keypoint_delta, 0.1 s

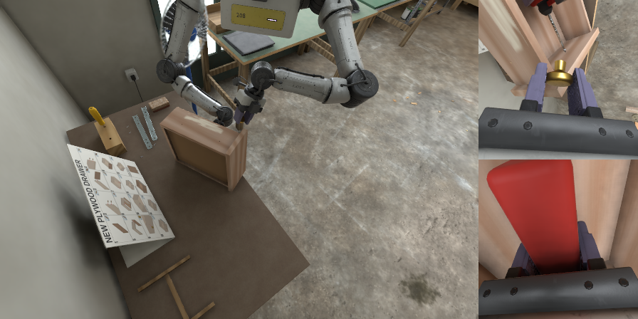R -106 786 541, -46 27 -85, 17 96 21, 42. L 40 613 563, -33 91 -27, 86 40 30, 29. Base. Camera 1700, 4 85 53, 100 -5 0

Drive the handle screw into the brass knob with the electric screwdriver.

R500499500501510502498491498 L572502462414470523470487538 B500500500
